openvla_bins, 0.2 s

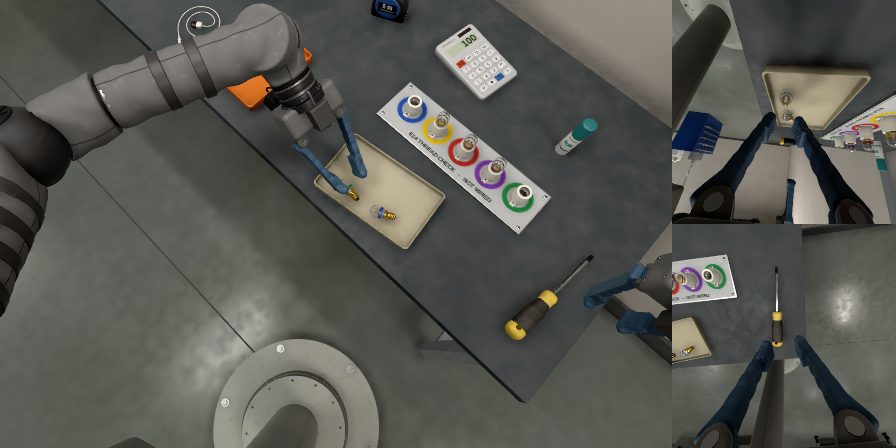R 359 109 538, 0 25 97, 75 63 -17, 34. L 22 -80 715, 46 69 57, 74 -65 19, 27. Camera 1531, 0 -28 -96

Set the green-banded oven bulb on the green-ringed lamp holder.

141 163 119 127 121 103 69 128 128 128 128 128 128 55
